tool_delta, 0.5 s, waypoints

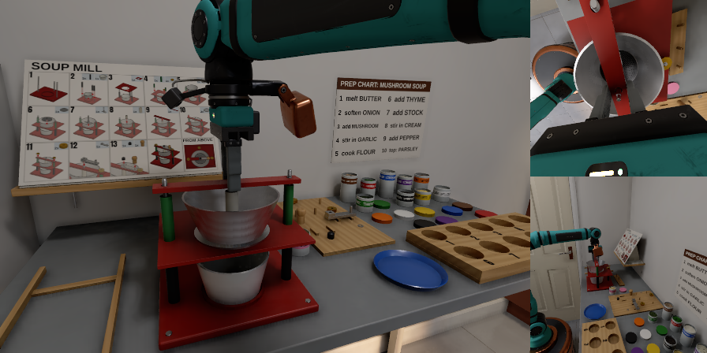R -54 130 454, 1 100 0, -33 0 95, 28. Base. Camera 353, 0 26 97, 100 -1 0

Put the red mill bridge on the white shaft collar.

R500501507500500500472 B500500500
